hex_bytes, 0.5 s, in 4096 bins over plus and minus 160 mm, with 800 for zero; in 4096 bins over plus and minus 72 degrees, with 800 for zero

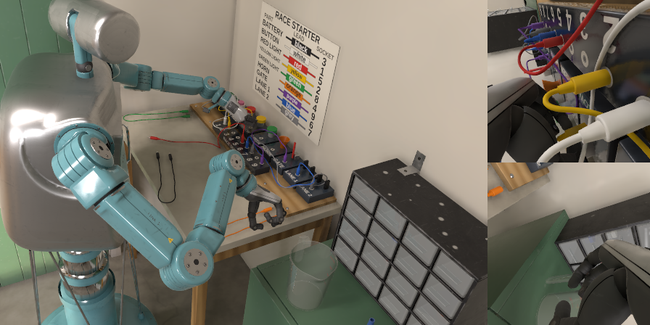R 144 860 918, 16 91 -39, 93 0 38, 12, tips 18 28 107, 17 66 108, 6 44 75. L 125 927 1596, 72 57 40, -48 -1 88, 4, tips 18 -31 106, 19 -56 108, 6 -43 74. Base. Camera 994, 5 58 82, 100 -9 0

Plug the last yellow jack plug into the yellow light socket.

800800800800800800E0E80080080080080080080080080085A7F482D800800800FFF81A74D7A182B8AA7A18027FF7C1800800800
